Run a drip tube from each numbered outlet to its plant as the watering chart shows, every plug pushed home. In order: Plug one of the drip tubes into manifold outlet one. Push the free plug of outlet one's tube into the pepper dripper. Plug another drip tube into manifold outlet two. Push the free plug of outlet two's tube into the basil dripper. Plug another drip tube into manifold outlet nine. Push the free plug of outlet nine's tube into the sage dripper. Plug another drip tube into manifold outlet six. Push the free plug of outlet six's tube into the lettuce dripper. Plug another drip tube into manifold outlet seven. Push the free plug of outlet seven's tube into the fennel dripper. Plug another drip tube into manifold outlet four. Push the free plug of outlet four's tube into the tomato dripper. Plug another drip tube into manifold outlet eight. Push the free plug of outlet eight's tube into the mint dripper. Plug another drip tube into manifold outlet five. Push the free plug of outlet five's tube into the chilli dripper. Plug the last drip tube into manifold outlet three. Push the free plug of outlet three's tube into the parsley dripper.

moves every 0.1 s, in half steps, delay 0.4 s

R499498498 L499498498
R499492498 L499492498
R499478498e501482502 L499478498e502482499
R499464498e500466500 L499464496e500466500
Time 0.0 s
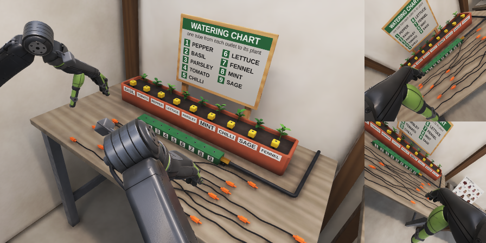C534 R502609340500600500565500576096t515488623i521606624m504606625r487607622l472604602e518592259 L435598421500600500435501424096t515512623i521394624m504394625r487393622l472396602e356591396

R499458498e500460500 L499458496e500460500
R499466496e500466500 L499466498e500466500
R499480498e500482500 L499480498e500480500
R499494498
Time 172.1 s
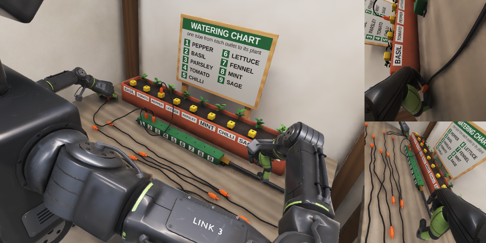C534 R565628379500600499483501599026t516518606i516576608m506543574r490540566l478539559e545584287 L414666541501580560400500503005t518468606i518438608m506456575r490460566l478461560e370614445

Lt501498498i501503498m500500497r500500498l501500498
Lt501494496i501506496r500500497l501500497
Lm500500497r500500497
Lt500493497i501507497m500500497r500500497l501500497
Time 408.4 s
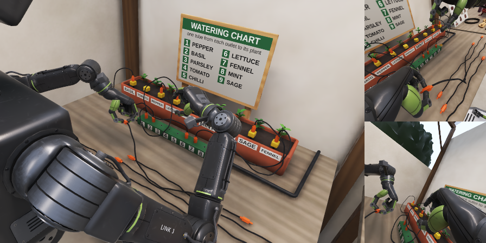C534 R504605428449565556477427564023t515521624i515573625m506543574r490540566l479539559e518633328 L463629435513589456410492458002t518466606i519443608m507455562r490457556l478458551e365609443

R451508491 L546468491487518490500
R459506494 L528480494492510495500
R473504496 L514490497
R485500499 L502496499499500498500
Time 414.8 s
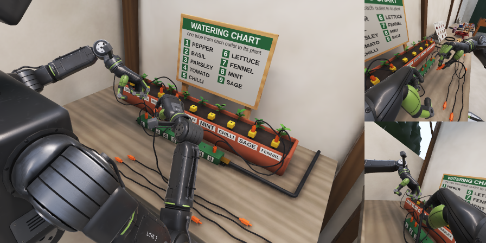C534 R489618436454569556501437578001t515536624i516558624m507545563r490542556l478542551e505641329 L458617456512581443404496473026t516482607i517424608m506457575r490460566l479461559e367604446

R532520550464512501500e532442560 L465500516505496502500
R530518549464510501500e534432560 L486498503503498501500
R532518548463510499500e534422560
R534518549463512499500e517422564 L501498497
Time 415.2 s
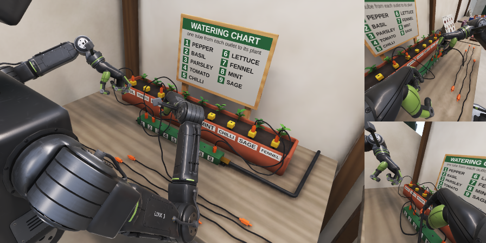C534 R494624448457582538508461592001t515536623i516558624m507545563r490542556l478542551e511632342 L441619466513585449406494467026t516482607i517424608m506457575r490460566l479461559e354601443

R530522544470510501500
R523530536477508501500
R515540522482506498500
R507550508491504499500
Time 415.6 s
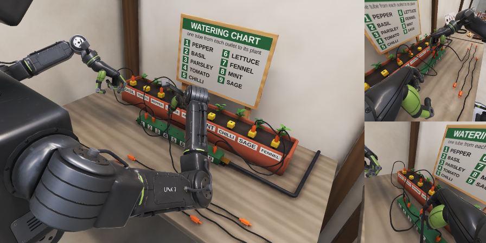C534 R501629458459590517516489598000t515536623i516558624m507545563r490542556l478542551e517616356 L440619466513586450406494466026t516482607i517424608m506457575r490460566l479461559e352601443

R502556499
R499558498
R494548500
R488534502
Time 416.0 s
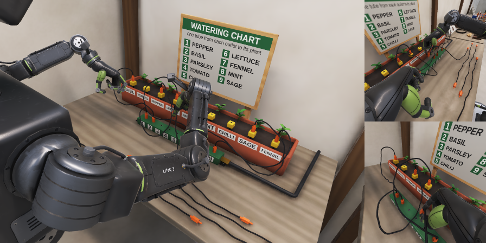C534 R505638464459591506520503598000t515536623i516558624m507545563r490542556l478542551e513611363 L439619467513586450406494466026t516482607i517424608m506457575r490460566l479461559e352601443

R481518505
R475508508
R475500508
R479496506
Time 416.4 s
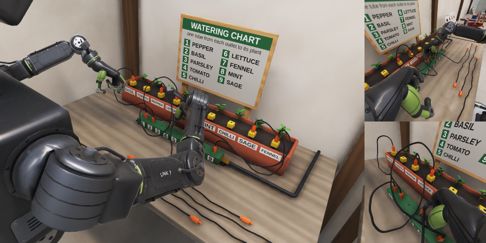C534 R503649464459591506520503598000t515536623i516558624m507545563r490542556l478542551e511615363 L440619466513586450406494466026t516482607i517424608m506457575r490460566l479461559e352601443

R490496502500500500500
R507496495
R513496490
R513494490
